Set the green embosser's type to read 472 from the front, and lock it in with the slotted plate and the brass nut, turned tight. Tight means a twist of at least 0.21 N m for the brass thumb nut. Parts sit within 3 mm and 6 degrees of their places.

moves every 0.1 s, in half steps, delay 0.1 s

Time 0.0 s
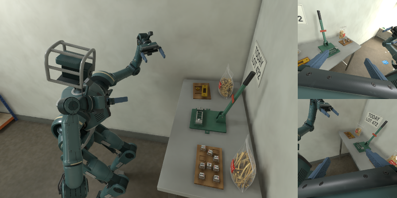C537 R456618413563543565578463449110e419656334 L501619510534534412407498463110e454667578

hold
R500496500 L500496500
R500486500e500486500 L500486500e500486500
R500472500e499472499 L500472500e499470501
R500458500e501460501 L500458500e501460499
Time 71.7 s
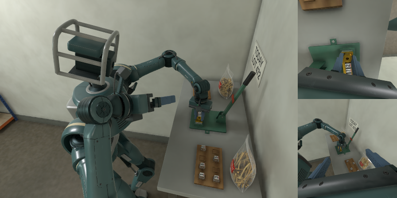C537 R501586365563543565578463449110e464624285 L555684439499600500423500564025e520617505

L501498501500610500500
L503498500500610500500
L503498500500610500500
L503498500500610500500
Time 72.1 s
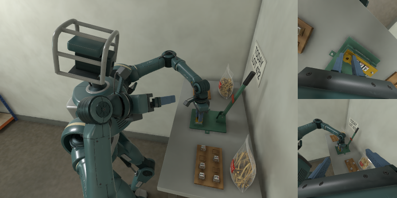C537 R501585365563543565578463449110e464624285 L555684439499600500487500599025e520618505

L503498500500610500500
L503498500500610500500e500498500
L503498500500584500500
L503498500500540500500
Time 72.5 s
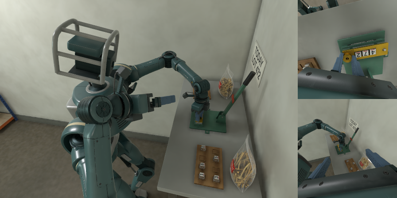C537 R501585365563543565578463449110e464623285 L555684439499600499565501576025e520619506

hold
hold
L503498500500500500510
hold
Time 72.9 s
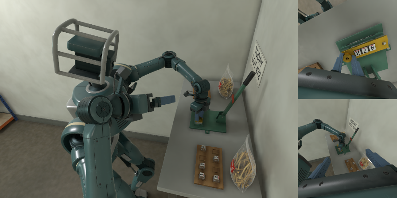C537 R501585365563543565578463449110e464623285 L555684439499600499578501563025e520619505

hold
hold
L499500499500492500500
L499500499500452500500
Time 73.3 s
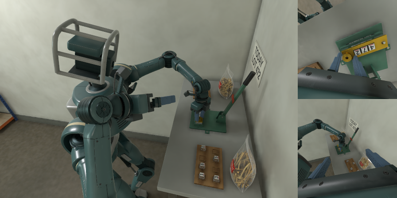C537 R501586365563543565578463449110e464623285 L555683439499600499577501563035e520619505

L500500500500410500500
L500500500500394500500e500490497
L500500500500390500500
L500498500500390500500
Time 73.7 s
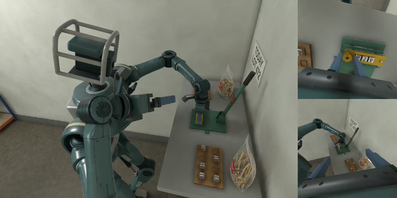C537 R501586365563543565578463449110e464624285 L555683439499600500522501598035e520618505

L500500500500390500500
L500500500500390500500
L500500500500392500500
L500500500500390500500e499492501
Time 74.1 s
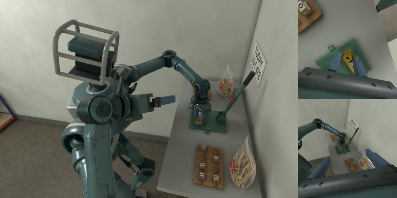C537 R501585365563543565578463449110e464624286 L555683439499600500451500587035e520617505

L499500501500390500500
L500500500500390500500
L500502500500388500500
L500500500500388500500e499494501
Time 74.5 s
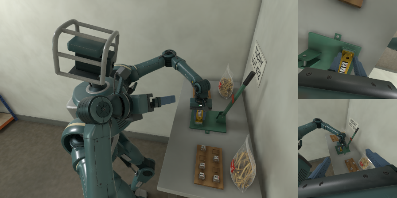C537 R501586365563543565578463449110e464624285 L555683439499600500401499510035e520616505

L500500500500390500500
L500500500500390500500
L500500500500390500500
L500500500500390500500e500488497
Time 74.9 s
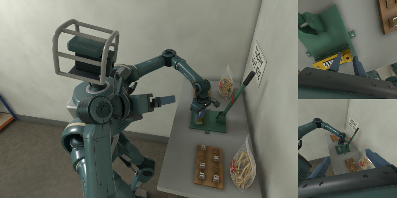C537 R501586365563543565578463449110e464624285 L555683439499600500426499432035e520616505

L500500500500394500500
L500500500500424500500
L500500500500456500465
L500500500500480500500
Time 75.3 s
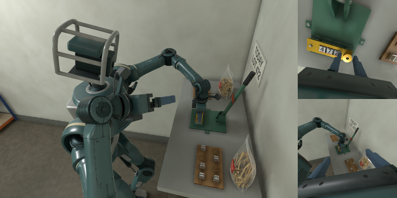C537 R501586365563543565578463449110e464624285 L555683439498600499484499401035e520614504

hold
hold
L500500500500508500500
L500500500501546499500
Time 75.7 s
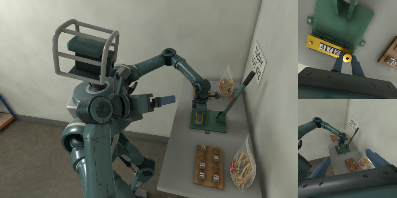C537 R501586365563543565578463449110e464624285 L555683439498600499489499401025e520614504

L500500500501586499500
L500500500500602500500
L499500501500606500500
L500498503500606500500e500500500
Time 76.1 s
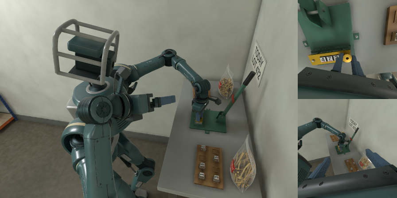C537 R501586365563543565578463449110e464624285 L555683439499600500432499427025e520615505

L500498503500606500500
L501498501500608500500
L501498501500608500500
L501498501500606500500
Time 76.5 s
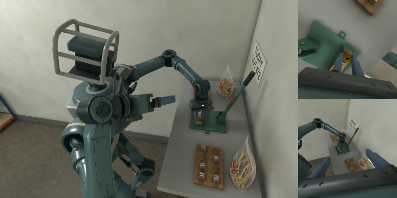C537 R501586365563543565578463449110e464624285 L555683439499600500400499500025e520616505

L501498501500606500500e500500500
L503498503500606500500
L503498503500608500500
L503498503500608500500
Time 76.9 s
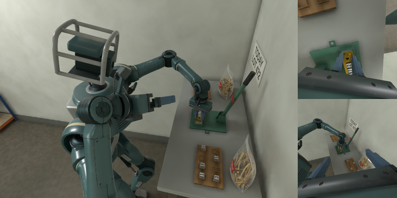C537 R501585365563543565578463449110e464624285 L555684439499600500425499566025e520617505

L503498503500600500500e499494501
L504498501500574500500
L504498501499544499500
L503498500500524497500
